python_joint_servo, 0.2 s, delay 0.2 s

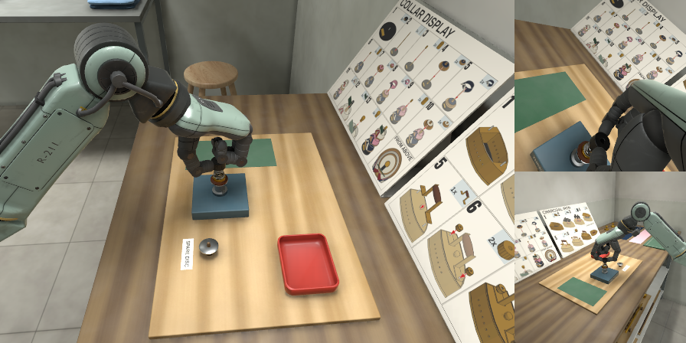R joints -8 39 92 3 -91 -4, 773 121 87, 5 0 -100, 97 22 5, 8, tips 22 36 128, 25 74 131, 8 53 77, -13 50 68. Torso joints 490. Camera 685 -341 480, 24 72 -65, 96 -30 3
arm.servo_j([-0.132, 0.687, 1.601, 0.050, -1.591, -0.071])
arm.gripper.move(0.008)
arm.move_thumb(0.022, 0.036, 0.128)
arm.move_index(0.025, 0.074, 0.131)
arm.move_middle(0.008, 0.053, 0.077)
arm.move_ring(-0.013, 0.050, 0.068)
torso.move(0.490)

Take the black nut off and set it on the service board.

arm.servo_j([-0.029, 0.770, 1.437, 0.439, -1.633, -0.556])
arm.gripper.move(0.000)
arm.move_thumb(0.023, 0.045, 0.125)
arm.move_index(0.026, 0.063, 0.126)
arm.move_middle(0.008, 0.055, 0.076)
arm.move_ring(-0.014, 0.052, 0.068)
